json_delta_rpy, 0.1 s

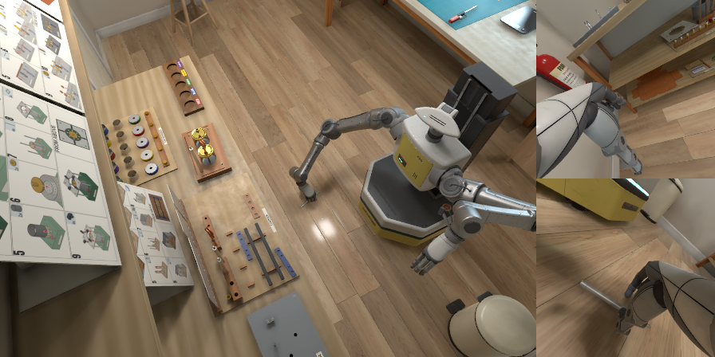R 509 -307 31, 0 0 -100, -29 96 0, 12, tips 16 31 122, 18 71 124, 7 47 80, -11 44 71. L 424 440 736, 0 0 -100, -97 -26 0, 104, tips 9 10 133, 25 -112 135, 6 -113 136, -11 -113 131. Base. Camera 1047 618 2061, -15 -50 -85, -91 41 -8

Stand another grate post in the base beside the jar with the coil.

{"right": {"position": {"x": -0.7, "y": -0.2, "z": -4.6}, "grip": 0.12}}
